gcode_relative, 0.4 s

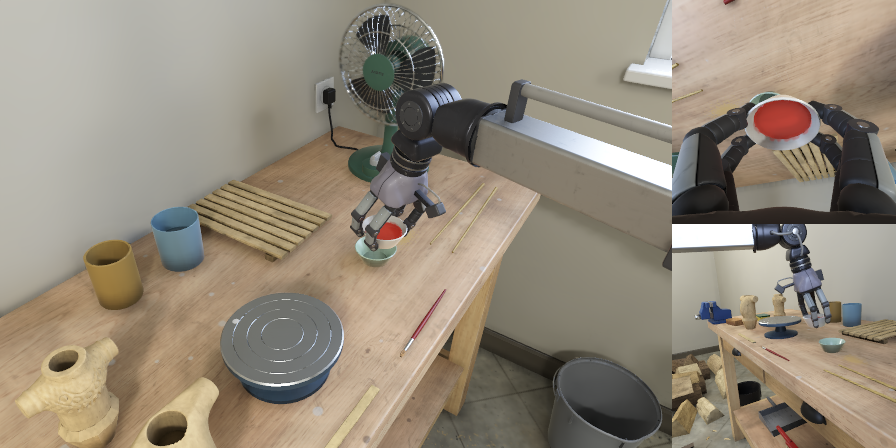R 884 442 980, 22 15 -96, -47 88 3, 54, tips 19 -37 146, 18 33 146, -18 34 146, -18 -36 146. Camera 223 649 1463, 81 -15 -56, -18 -98 1

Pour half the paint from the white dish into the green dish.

G91 G1 X8.2 Y-11.9 Z-0.5 A0.3 B-0.1 C-0.6 S38.7
